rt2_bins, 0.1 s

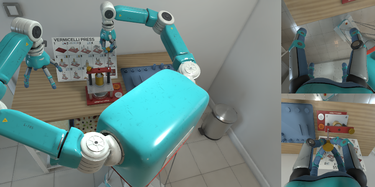R 484 -171 366, -1 1 -100, 96 27 0, 22, tips 0 -16 123, 17 0 123, 0 19 123, -19 0 123. L 449 207 409, 0 0 -100, 0 -100 0, 126, tips 0 73 123, 73 0 123, 0 -73 123, -73 0 123. Base. Camera -186 401 973, 39 -56 -73, -73 -67 12

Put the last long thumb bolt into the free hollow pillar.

0 128 128 123 128 128 133 241 128 128 128 128 128 128 128 128 128 128 128 128 128 128 128 128 128 128 0 128 128 128 128 128 128 128 128 128 128 128 128 128 128 128
